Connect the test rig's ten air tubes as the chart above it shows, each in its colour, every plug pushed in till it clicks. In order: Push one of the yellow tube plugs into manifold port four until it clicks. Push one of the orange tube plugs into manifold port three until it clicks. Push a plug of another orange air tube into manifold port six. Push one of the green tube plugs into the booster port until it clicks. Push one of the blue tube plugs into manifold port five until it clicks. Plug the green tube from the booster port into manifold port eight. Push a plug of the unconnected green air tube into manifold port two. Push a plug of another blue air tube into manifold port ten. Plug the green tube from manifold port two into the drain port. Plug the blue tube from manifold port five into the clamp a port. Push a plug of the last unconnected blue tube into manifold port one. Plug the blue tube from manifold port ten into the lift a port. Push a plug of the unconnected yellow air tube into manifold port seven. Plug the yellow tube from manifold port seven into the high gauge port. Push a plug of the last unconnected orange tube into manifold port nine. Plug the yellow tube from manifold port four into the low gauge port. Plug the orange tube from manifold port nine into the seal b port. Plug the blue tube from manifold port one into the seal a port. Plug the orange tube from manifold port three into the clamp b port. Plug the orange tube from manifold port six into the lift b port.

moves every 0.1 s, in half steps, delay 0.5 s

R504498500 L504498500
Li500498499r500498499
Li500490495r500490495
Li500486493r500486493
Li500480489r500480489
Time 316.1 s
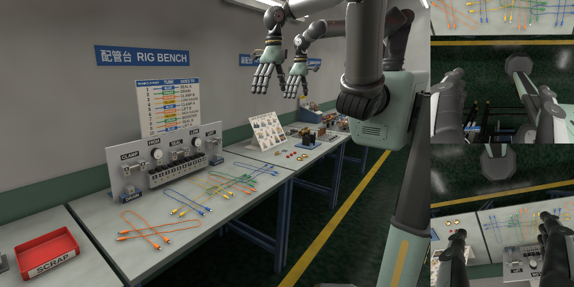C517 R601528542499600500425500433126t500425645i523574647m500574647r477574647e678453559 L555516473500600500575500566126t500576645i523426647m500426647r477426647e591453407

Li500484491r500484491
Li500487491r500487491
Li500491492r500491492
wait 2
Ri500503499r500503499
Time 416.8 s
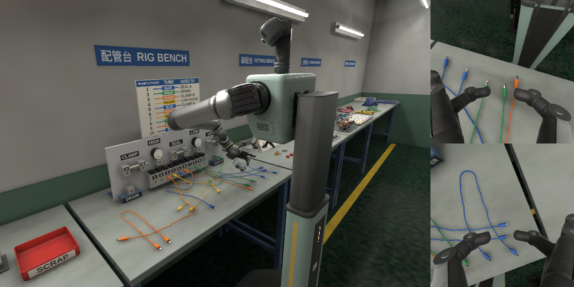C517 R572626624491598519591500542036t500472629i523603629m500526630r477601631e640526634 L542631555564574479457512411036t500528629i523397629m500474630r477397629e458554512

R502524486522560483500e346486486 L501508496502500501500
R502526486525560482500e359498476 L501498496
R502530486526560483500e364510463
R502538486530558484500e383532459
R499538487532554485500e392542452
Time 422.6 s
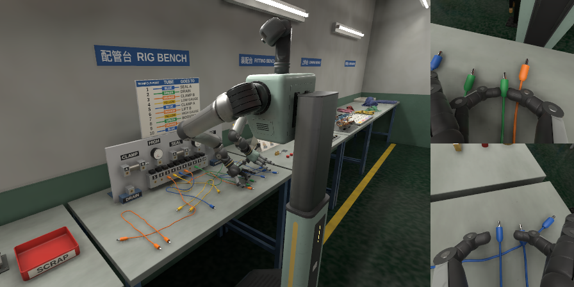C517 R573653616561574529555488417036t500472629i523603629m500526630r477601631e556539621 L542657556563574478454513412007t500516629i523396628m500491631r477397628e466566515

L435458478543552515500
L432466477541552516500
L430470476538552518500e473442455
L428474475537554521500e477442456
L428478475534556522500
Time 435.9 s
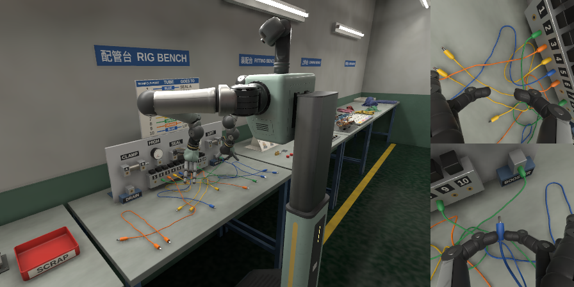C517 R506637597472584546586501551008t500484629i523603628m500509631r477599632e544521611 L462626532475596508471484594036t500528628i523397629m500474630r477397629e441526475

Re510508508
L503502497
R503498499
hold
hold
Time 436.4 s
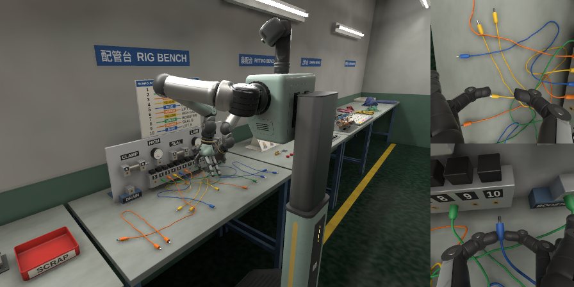C517 R490645605455578544569499572008t500484629i523603628m500509631r477599632e553536619 L482625531484598486429498571036t500528628i523397629m500474630r477397629e449514502

hold
hold
L503498499
hold
hold
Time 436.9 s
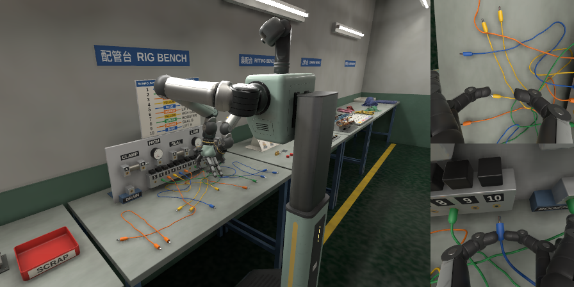C517 R489646606454577544569500572008t500484629i523603628m500509631r477599632e554537620 L483626531485598485428500569036t500528628i523397629m500474630r477397629e449515503

hold
R494500504e504508501
R486500507501502503500e506514502
R484500507e506518500
R487498506503502503500e503518497
R492498503
R494498504
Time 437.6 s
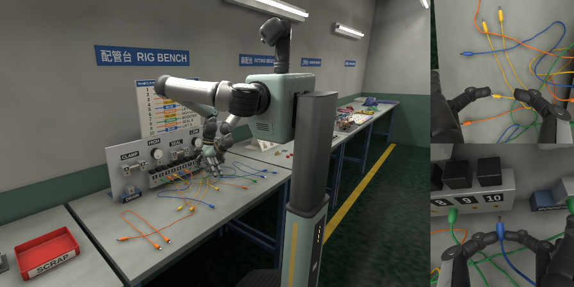C517 R489646606454577544569500572008t500484629i523603628m500509631r477599632e554537620 L483626531485598485428500569036t500528628i523397629m500474630r477397629e449515503

R493498506
R493498508
R493498508
R493498508
R492496510500500500500
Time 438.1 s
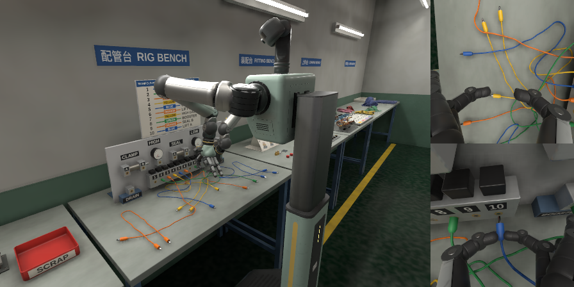C517 R485646608454576546571500571008t500484629i523603628m500509631r477599632e555541620 L483626531485598485428500569036t500528628i523397629m500474630r477397629e449515503

R491496511
hold
hold
R499496504t500502500i500499501m500489492r500504496
R502496501t500499500m500507499
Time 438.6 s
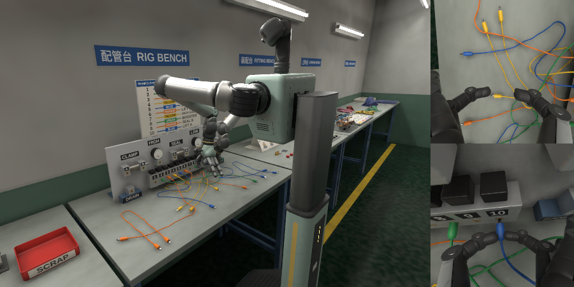C517 R483646610454576546570500571008t500484629i523603628m500510631r477599632e555540620 L483626531485598485428500569036t500528628i523397629m500474630r477397629e449515503

R503498499t500497500m500510499r500505495
R506500496t500497500m500512500r500506494
R517502490t500497500m500507501r500505494
R525504486t500499500m500501501r500506494
R518504492m500498500r500506493
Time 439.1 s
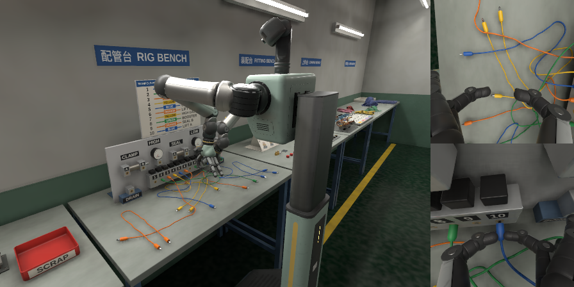C517 R483646611454576546570500571008t500484629i523603628m500509631r477600632e555540620 L483626531485598485428500569036t500528628i523397629m500474630r477397629e449515503

R508502497r500506493
Rm500498500r500503497
Rr500501499
hold
Rr500501499
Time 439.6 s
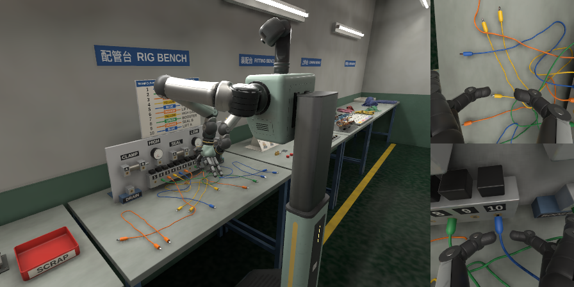C517 R485647609454576546571500571021t500481629i523603629m500519631r477601631e556541620 L483626531485598485428500569036t500528628i523397629m500474630r477397629e449515503

Rt500501500m500498500
Rt500505500m500495500
hold
Rm500495500
Rt500499500m500495500
Rm500495500
Rm500495500
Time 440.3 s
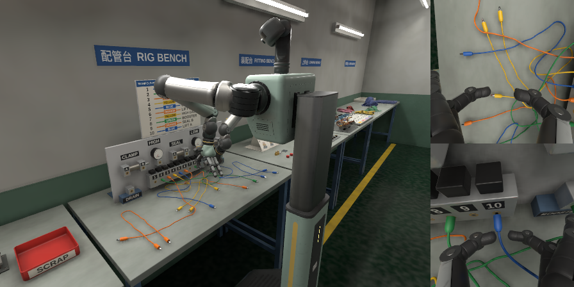C517 R486647609454576546571500571017t500482629i523603629m500516631r477601631e556541621 L483626531485598485428500569036t500528628i523397629m500474630r477397629e449515503

Rm500495500
Rm500495500
Rm500495500
Rm500495500
R499500502t500504499i500499501m500496498
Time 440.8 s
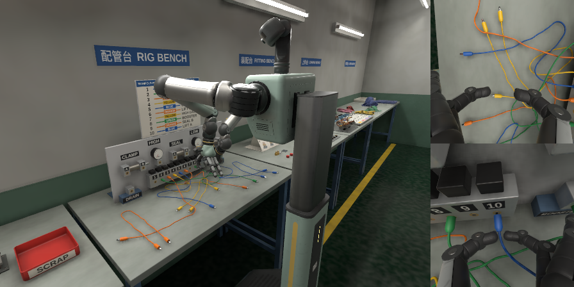C517 R486647609454576546570500571008t500484629i523603629m500509631r477601631e556541620 L483626531485598485428500569036t500528628i523397629m500474630r477397629e449515503

R496502505t500510495i500496504m500489492r500499501
R493500508t500515492i500494505m500483486r500496503
R489498511t500518490i500494505m500478482r500493505
R488496514i500494505m500481485r500493506
R484494517t500511494i500494505m500485490r500494505
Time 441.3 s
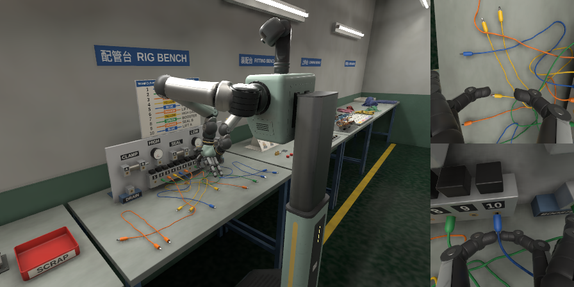C517 R486647609454576546570500571003t500483630i523603629m500503631r477601631e556541621 L483626531485598485428500569036t500528628i523397629m500474630r477397629e449515503

R483492521t500508496i500493505m500488493r500493504
R480492522t500506498i500498501m500491496r500497502
Rt500504499i500502499m500495498r500502499
Rt500502500i500502498m500497500r500507495
Ri500501499r500509493
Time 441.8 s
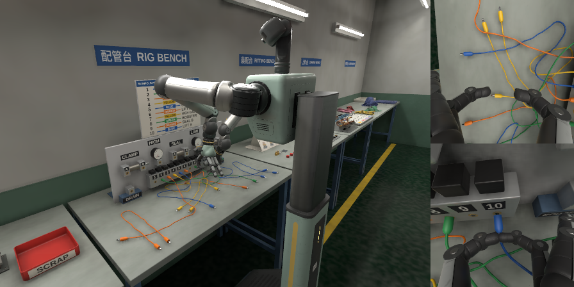C517 R485648609454577545570500571000t500488627i523596635m500500628r477594636e556541620 L484625531485598485428500569036t500528628i523397629m500474630r477397629e449515503

Ri500501499r500507494
Ri500502498r500506496
R489492517i500502498m500498500r500504497 L504498501501498498500
R494494510t500497501i500504497m500505502r500504497 L512498507500488496500
R499494504t500490502i500506495m500517503r500506495 L525500512497478492500
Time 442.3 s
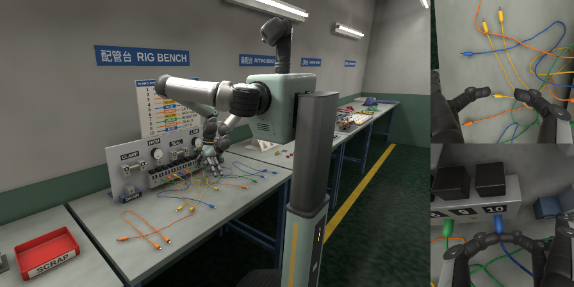C517 R484648610454577545570500572000t500488627i523593637m500501628r477592638e555541620 L483626531485598485428500569036t500528628i523397629m500474630r477397629e449515503

R502494501t500485502i500508494m500524503r500505495 L546498521494464489500e510508523
R509492495t500486501m500523501r500505495 L565494526492450488500e519494538
R523476479498502499500m500513500r500504496 L579492530488440487500e520500541
R541456469495504496500t500495500 L584490532484436485500e518520535
R566440464489508491500t500498500r500504496 L586492533480436485500
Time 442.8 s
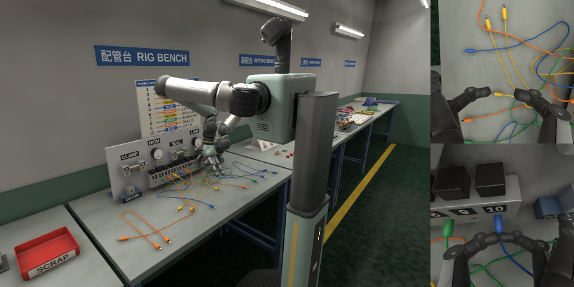C517 R484648610454576546570500571000t500487628i523596634m500503629r477597634e555541620 L485625532489598484424502564036t500528628i523397629m500474630r477397629e449516503

R591434466479512487500r500504496 L585494534477436487500
R612438478476516484500 L585496536475438488500
R623448494477518482500r500504496 L585498534472440489500
R630456505477518482500t500501500e572446540 L587502535467440491500
R634462511480518481500e584436538 L585508534464442492500e531556536
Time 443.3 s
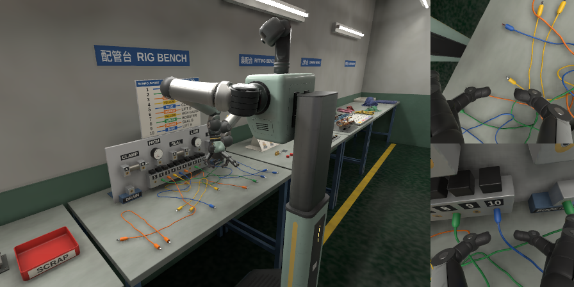C517 R490642606456578544572501570036t500472629i523603629m500526631r477600632e557539622 L504624540512595473403517518036t500528628i523397629m500474630r477397629e453517512

R633470517481518482500e602452537 L579514530466448493500
R630474520481516484500e624464535 L571518527470456494500
R625488522483514484500e630486526 L553528517477472497500
R610492523486512486500 L534524512487486499500
R576502515491508490500 L516512504496494499500
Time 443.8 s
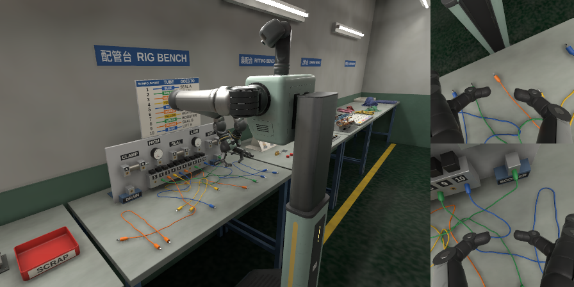C517 R521628602473591532581504558037t500472629i523603629m500526631r477599632e573528632 L528624549539584462412522457036t500528628i523397629m500474630r477397629e459532521

R546512508494506493500 L503504497
R519508501
hold
R499498497
hold
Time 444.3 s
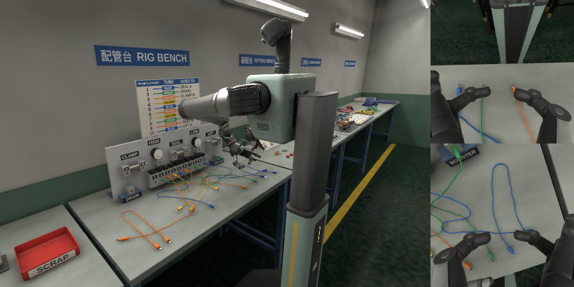C517 R554624608488597520589501546036t500472629i523603629m500526631r477599632e605521639 L543629555553574458429512431036t500528628i523397629m500474630r477397629e468544528

hold
hold
hold
hold
hold
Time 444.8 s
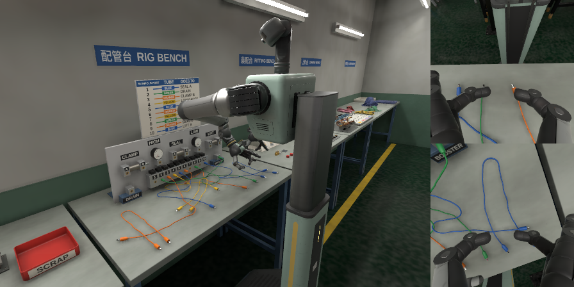C517 R558626609490598518589500545036t500472629i523603629m500526631r477599632e612522640 L542629555554574459430512430036t500528628i523397629m500474630r477397629e468545528

L500500496
R500498496 L498500495
R498498495 L498500495
hold
hold
hold
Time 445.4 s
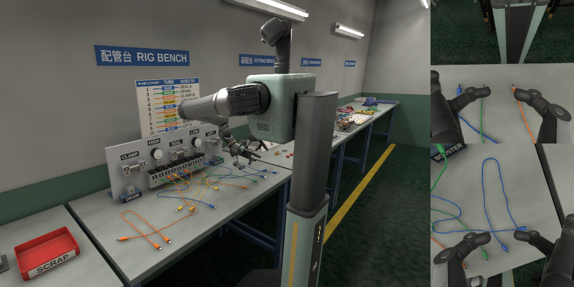C517 R558626609490598518589500545036t500472629i523603629m500526631r477599632e612522640 L542629555554574459429512430036t500528628i523397629m500474630r477397629e468545528

B500496500
B500485500
B500471500
R507502505500500500500 B500461500
R510502508 B501459500
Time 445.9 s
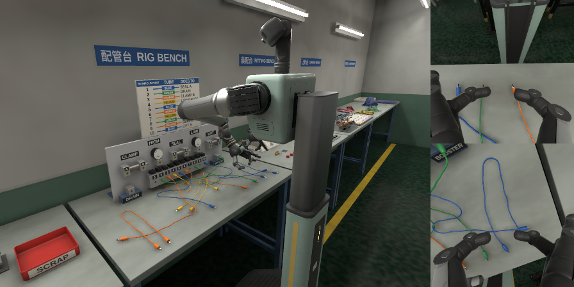C517 R557626608490598518589500545036t500472629i523603629m500526631r477599632e611522640 L542630555554574459429512430036t500528628i523397629m500474630r477397629e467545527

B501466500
B500480500
hold
hold
hold
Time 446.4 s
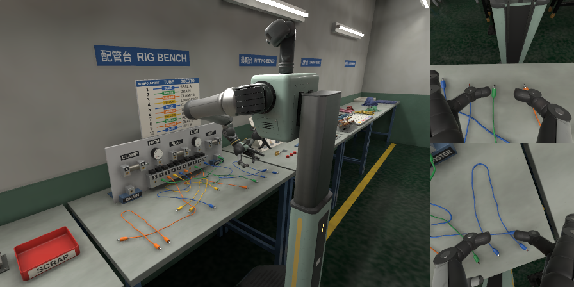C517 R566626618491598519589500545036t500472629i523603629m500526631r477599632e618522647 L551629564554574459430513430036t500528628i523397629m500474630r477397629e475545535

hold
hold
hold
hold
hold
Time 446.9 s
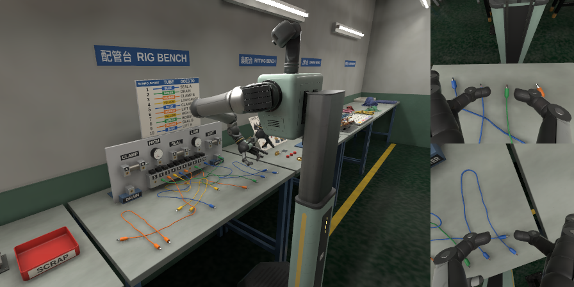C517 R570625622491598519589500545036t500472629i523603629m500526631r477599632e623522655 L555629569554574459430513430036t500528628i523397629m500474630r477397629e480545542

hold
hold
L501520498
L501544498
L500572496
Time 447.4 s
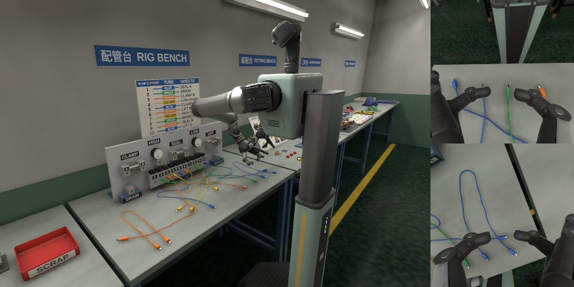C517 R572626624491598518589500545036t500472629i523603629m500526631r477599632e625522654 L556630570554574459429512430036t500528628i523397629m500474630r477397629e481545542

L498590495
L498582495
L497558497
L500530496
hold
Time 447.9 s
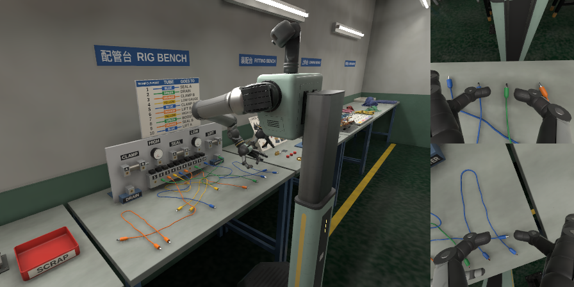C517 R571626623491598518589500545036t500472629i523603629m500526631r477599632e625522654 L556636570554574459430512430036t500528628i523397629m500474630r477397629e482547543

hold
hold
hold
L499502497t500498500m500503500
L501508498t500496500m500505500
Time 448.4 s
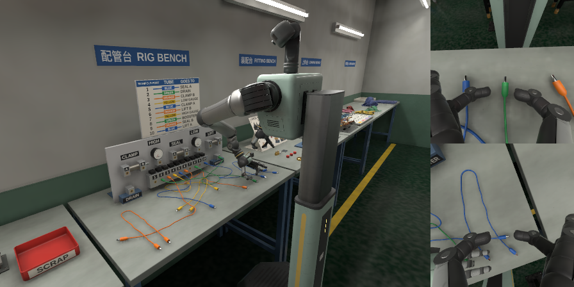C517 R571626623491598518589500545036t500472629i523603629m500526631r477599632e625522654 L555652569554573459430512430036t500528628i523397629m500474630r477397629e488557544

L501514498
L501516498t500496500m500505500
L501518496t500497500m500505500
L501518496t500497500m500505500
L501512496t500497500m500505500
L499508497t500496500m500505500
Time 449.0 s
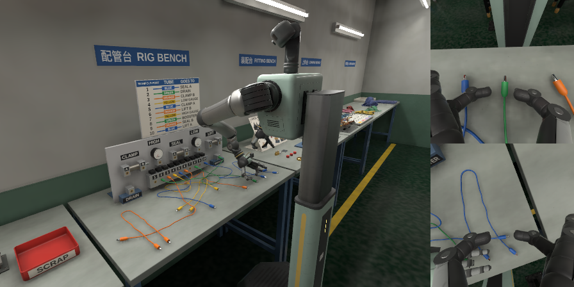C517 R571626623491598518589500545036t500472629i523603629m500526631r477599632e625522654 L555653569554574459430512430033t500527629i523397629m500476630r477397629e488557544

L499506497t500496500m500505500
Lt500496500m500505500
Lt500496500m500505500
Lm500505500
Lt500496500m500505500
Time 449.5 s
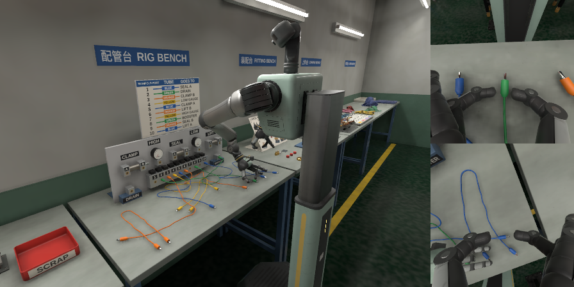C517 R571626623491598518589500545036t500472629i523603629m500526631r477599632e625522654 L555658569554573459430512430022t500523629i523397629m500483630r477397629e491560544

R501498498 L501502498t500499500i500501501m500504498
Lt500492496i500504504m500513491r500503502
L501504498t500487492i500506505m500521483r500506505
Lt500485490i500506505m500524481r500507505
Lt500483491i500506505m500525481r500506505
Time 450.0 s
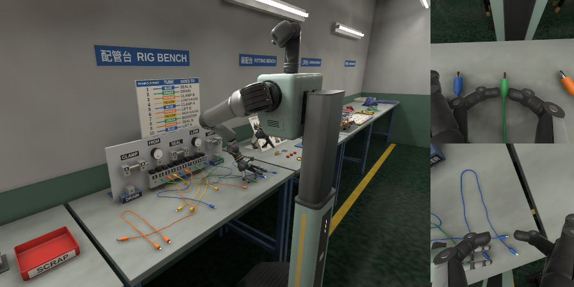C517 R571626623491598518589500545036t500472629i523603629m500526631r477599632e625522654 L555659569554574459430512430010t500518628i523397629m500490631r477397629e491560545

Li500506505r500506505
Li500507505m500526480r500506505
Lt500484490i500493494r500496496
Li500493494r500492493
Li500491492r500492492
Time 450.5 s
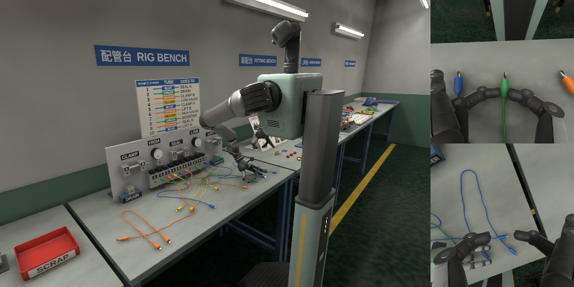C517 R571625623491598518589500545036t500472629i523603629m500526631r477599632e625522654 L555659569554574459430512430008t500516628i523403633m500491630r477400631e491560545

Li500494494r500494494
Lr500499500
Lr500502503
hold
hold
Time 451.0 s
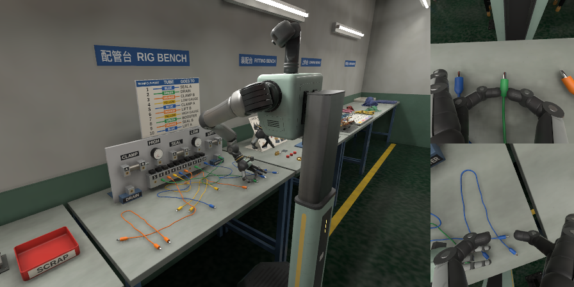C517 R571626623491598518589500545036t500472629i523603629m500526631r477599632e625522654 L555659569554574459430513430008t500516628i523403634m500491631r477399630e491560544

hold
hold
L498482495505504498500
L492458493509510495500e475468497
L483442489519526486500
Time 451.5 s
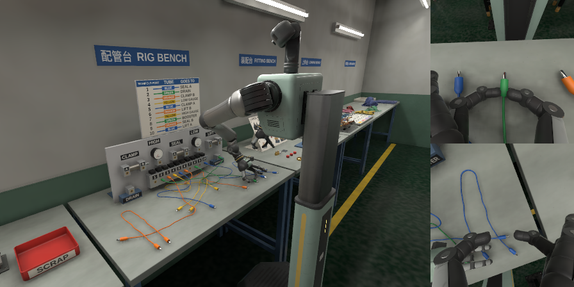C517 R571626623491598518589500545036t500472629i523603629m500526631r477599632e625522654 L555659569554574459430512430008t500516628i523397628m500491631r477396628e491560545

L476438486529540477500
L470442484535548473500
L467446480537552472500
L464450477538554470500
L462456476535552471500
L458460475535552471500
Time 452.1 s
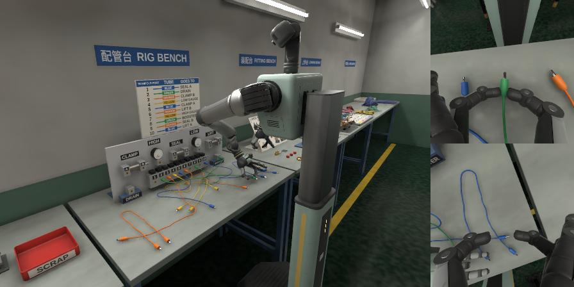C517 R571626624491598518589500545036t500472629i523603629m500526631r477599632e625522654 L553651568553574459424521438008t500516628i523397628m500491631r477397628e486554543

L457464472537552472500e475444481
L457466472540552475500e477438478
L458470470542552480500e477442471
L456472469543552485500
L454474469544554487500
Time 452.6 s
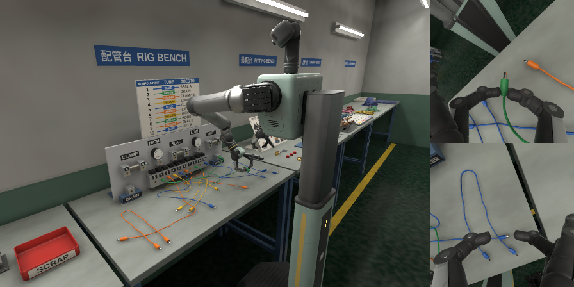C517 R571626623491598518589500545036t500472629i523603629m500526631r477599632e625522654 L544637564554574459417555492008t500516628i523397628m500491631r477397628e476540538

L453476468544554492500
L453478466543554496500e478454452
L453480468542556498500e475466445
L453482468540558501500e475478440
L451484467539558505500e477480439
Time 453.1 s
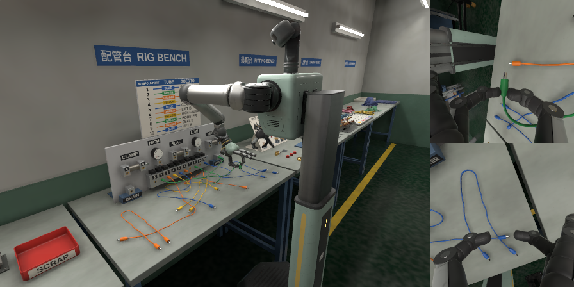C517 R571626623491598518589500545036t500472629i523603629m500526631r477599632e625522654 L533629557550578463441562551008t500516628i523397628m500491631r477397628e469524530

L451486465538558507500e478486433
L451488467537560510500e480490432
L451492467535560516500e482490432
L449494466535560521500e483504424
L446496468532558523500e482526415
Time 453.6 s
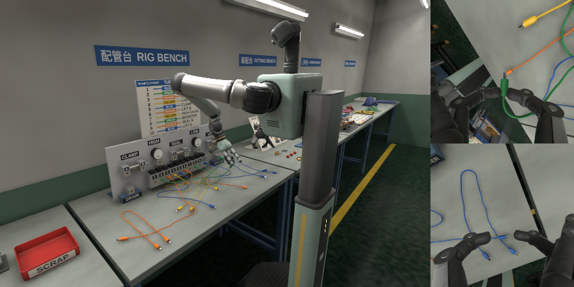C517 R571626623491598518589500545036t500472629i523603629m500526631r477599632e625522654 L519624549537589474482534592007t500516628i523397628m500491631r477397628e463513516

L444500467529556529500e488532418
L441504470529550535500e490536407
L432512470532536543500e497546400
L428516475536520549500e508564385
L438516484532506543500e514566396
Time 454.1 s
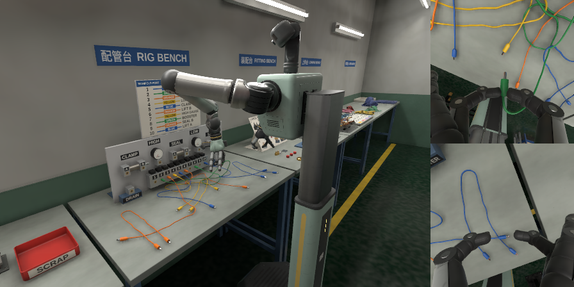C517 R571625623491598518589500545036t500472629i523603629m500526631r477599632e625522654 L505621541516599493535502594007t500516628i523397628m500491631r477397628e457511496

L449518492527500535500e520554409
L454518501526498532500e530548404
L457518506522496526500e536546406
L458516513518496520500e533540423
L459514520515498517500e526536450
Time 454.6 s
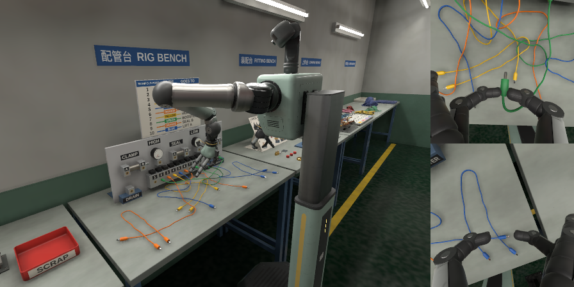C517 R571625623491598518589500545036t500472629i523603629m500526631r477599632e625522654 L486624534482596522569496572007t500516628i523397628m500491631r477397628e455523469

L463508522510498513500e513526479
L473504524
L486500518
L497498507503500499500
hold
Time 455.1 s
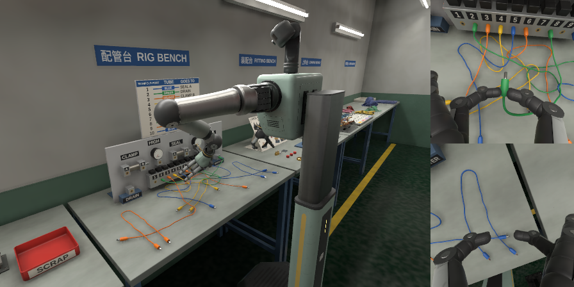C517 R571625623491598519589500545036t500472629i523603629m500526631r477599632e625522654 L473628536458582540569500573007t500516628i523397628m500491631r477397628e463536446

hold
L503500499
hold
hold
hold
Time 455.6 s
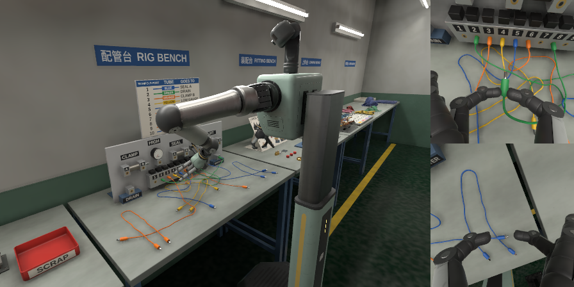C517 R571626623491598518589500545036t500472629i523603629m500526631r477599632e625522654 L466629540453577543568500573007t500516629i523397628m500491631r477397628e464539444

hold
hold
hold
hold
L504500500
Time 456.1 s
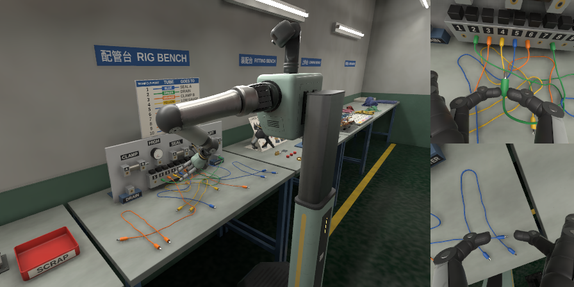C517 R571625623491598519589500545036t500472629i523603629m500526631r477599632e625522654 L466629540454577543568500573007t500516629i523397628m500491631r477397628e464539444

hold
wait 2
B500502500
B500510500
L501498498 B500522500
B500534499
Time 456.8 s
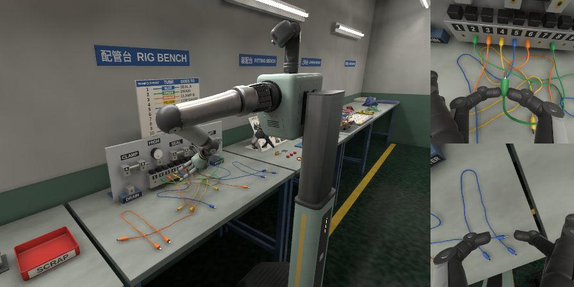C517 R571625623491598519589500545036t500472629i523603629m500526631r477599632e625522654 L467630540454577543568500573007t500516629i523397628m500491631r477397628e464539444

B499544500
B499552500
B499558500
B499561500
B499563500
B499561500
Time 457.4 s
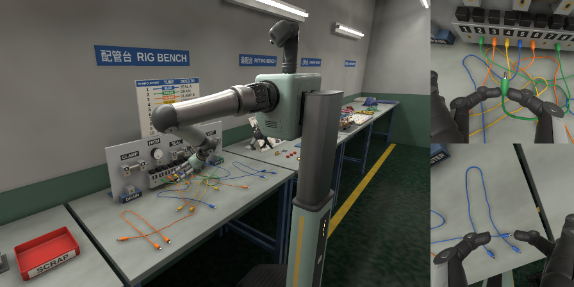C517 R566626618490598518589500545036t500472629i523603629m500526631r477599632e619522648 L462629535454577543568500573007t500516629i523397628m500491631r477397628e458539438

B499559500
B499553500
B500546500
B500537500
B500526500
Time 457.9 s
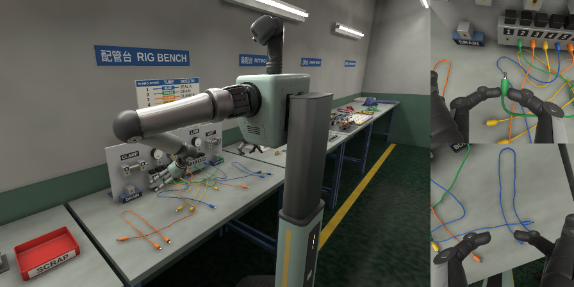C517 R544625594491598519589500545036t500472629i523603629m500526631r477599632e598522625 L440629511454577543568500573007t500516629i523397628m500491631r477397628e437539416

B499514500
hold
hold
hold
hold
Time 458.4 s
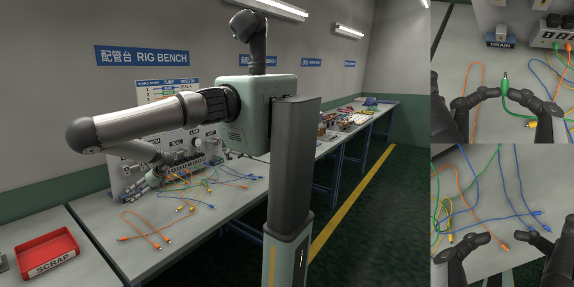C517 R525625573491598519589499545036t500472629i523603629m500526631r477599632e580522605 L421630490454577544568499573007t500516629i523397628m500491631r477397628e418539396

hold
hold
hold
hold
hold
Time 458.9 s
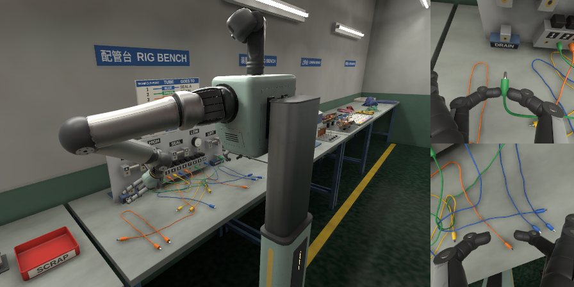C517 R524626572491598518589500545036t500472629i523603629m500526631r477599632e578522602 L420629489454577543568500573007t500516629i523397628m500491631r477397628e416539393

L495512507
L483528515
L466544531
L450554544
L441552556
